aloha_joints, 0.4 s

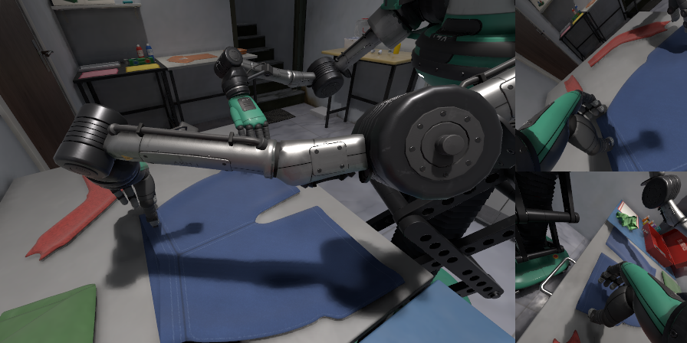R joints 46 19 -33 85 74 -103 -76, 462 -68 190, 0 -1 -100, -46 89 -1, 54, tips 15 13 124, 21 81 126, 4 82 125, -12 82 122, -27 84 109. L joints 65 11 -24 42 57 -75 -58, 666 138 184, 0 0 -100, -46 89 0, 54, tips 15 -13 124, 21 -81 126, 4 -82 125, -12 -82 122, -27 -84 109. Torso joints 245. Base. Camera 450 467 487, 2 -82 -57, -100 1 -5
[1.127, 0.194, -0.420, 0.732, 0.995, -1.302, -1.012, 0.56, 0.015, -0.013, 0.124, 0.021, -0.081, 0.126, 0.004, -0.082, 0.125, -0.012, -0.082, 0.122, -0.027, -0.084, 0.109, 0.803, 0.340, -0.584, 1.486, 1.292, -1.789, -1.320, 0.56, 0.015, 0.013, 0.124, 0.021, 0.081, 0.126, 0.004, 0.082, 0.125, -0.012, 0.082, 0.122, -0.027, 0.084, 0.109, 0.245, 0.000, 0.000, 0.000]

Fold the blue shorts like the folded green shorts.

[1.115, 0.183, -0.419, 0.697, 0.995, -1.271, -1.041, 0.56, 0.015, -0.012, 0.124, 0.021, -0.081, 0.126, 0.004, -0.081, 0.125, -0.012, -0.082, 0.122, -0.027, -0.084, 0.109, 0.789, 0.334, -0.597, 1.456, 1.276, -1.761, -1.352, 0.56, 0.015, 0.013, 0.124, 0.021, 0.081, 0.126, 0.004, 0.082, 0.125, -0.012, 0.081, 0.122, -0.027, 0.084, 0.109, 0.245, 0.000, 0.000, 0.000]
